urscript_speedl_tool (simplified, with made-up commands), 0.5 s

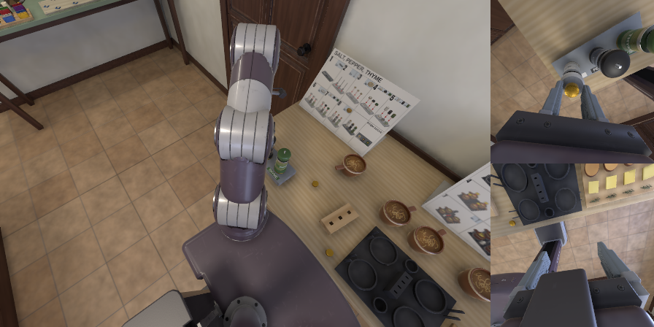R 435 518 -169, 1 100 -1, 57 -1 -82, 94. L 45 653 577, 0 100 1, -5 1 -100, 36. Base. Head 55 60. Camera 1692, 0 87 50, 100 0 0

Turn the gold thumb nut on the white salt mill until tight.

right: speedl(in_tool([0.000, 0.000, 0.000, 0.00, 0.00, 0.00]), a=5)
right: rq_move(0)
left: speedl(in_tool([0.000, 0.000, 0.000, -0.01, -0.01, -1.02]), a=5)
left: rq_move(157)
set_base([0.000, 0.000, 0.000])
set_head([0.00, 0.00])
